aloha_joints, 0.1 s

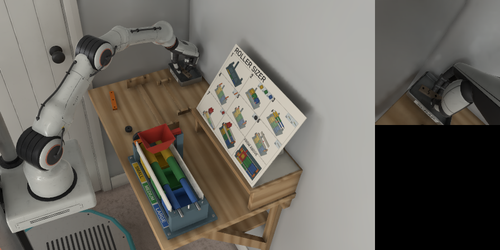R joints -36 52 62 -35 40 31, 747 457 25, -1 0 -100, 98 21 0, 15, tips 21 48 176, 33 83 178, 9 84 178, -14 62 80, -31 60 72. Torso joints 454. Base. Camera 135 -995 1232, 28 65 -71, 92 -39 2
[-0.626, 0.903, 1.088, -0.618, 0.690, 0.540, 0.11, 0.021, 0.048, 0.176, 0.033, 0.083, 0.178, 0.009, 0.084, 0.178, -0.014, 0.062, 0.080, -0.031, 0.060, 0.072, 0.454, 0.000, 0.000, 0.000]

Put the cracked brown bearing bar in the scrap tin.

[-0.626, 0.908, 1.091, -0.622, 0.682, 0.549, 0.00, 0.022, 0.064, 0.171, 0.032, 0.074, 0.175, 0.009, 0.076, 0.175, -0.014, 0.062, 0.079, -0.030, 0.060, 0.073, 0.454, 0.000, 0.000, 0.000]
